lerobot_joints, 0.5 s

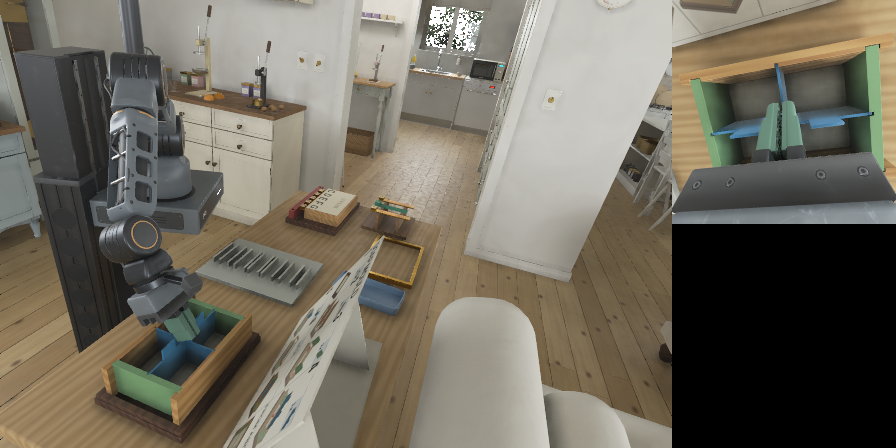R joints 75 48 87 46 35 90, 282 -537 98, 48 -18 -86, -36 -93 0, 2. Torso joints 522. Base. Camera 482 -1069 615, 7 89 -46, 99 -2 11
{"j1.pos": 75.2, "j2.pos": 47.7, "j3.pos": 86.9, "j4.pos": 45.6, "j5.pos": 35.5, "j6.pos": 90.3, "grip.pos": 3, "t1.pos": 522.0, "forward.pos": 0.0, "left.pos": 0.0, "turn_left.pos": 0.0}

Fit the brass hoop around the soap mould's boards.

{"j1.pos": 75.2, "j2.pos": 47.7, "j3.pos": 87.0, "j4.pos": 45.8, "j5.pos": 35.4, "j6.pos": 90.1, "grip.pos": 17, "t1.pos": 522.0, "forward.pos": 0.0, "left.pos": 0.0, "turn_left.pos": 0.0}
